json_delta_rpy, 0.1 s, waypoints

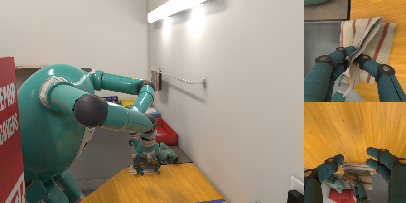R 408 -186 785, 2 39 -92, -99 -12 -8, 40, tips 0 -29 146, 12 28 147, -12 28 146. L 383 6 754, 21 36 -91, 19 -93 -32, 0, tips 0 5 147, 12 -7 148, -12 -5 147. Base. Camera 410 -1317 1276, 1 98 -18, 100 -1 0

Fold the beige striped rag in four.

{"right": {"rotation": {"roll": -0.3, "pitch": -0.1, "yaw": 0.5}, "grip": 0.31, "thumb": {"thumb_x": 0.0, "thumb_y": -0.1, "thumb_z": 0.0}, "index": {"index_x": 0.0, "index_y": 0.1, "index_z": -0.1}, "middle": {"middle_x": 0.0, "middle_y": 0.1, "middle_z": -0.1}}, "left": {"position": {"x": 1.4, "y": -9.3, "z": -5.5}, "rotation": {"roll": 4.4, "pitch": 0.6, "yaw": 0.1}, "thumb": {"thumb_x": 0.0, "thumb_y": -20.6, "thumb_z": -11.6}, "index": {"index_x": 0.0, "index_y": 17.4, "index_z": -8.8}, "middle": {"middle_x": 0.0, "middle_y": 15.6, "middle_z": -7.7}}, "base": {"forward": -0.1, "left": -0.3, "turn_left": 0.0}}
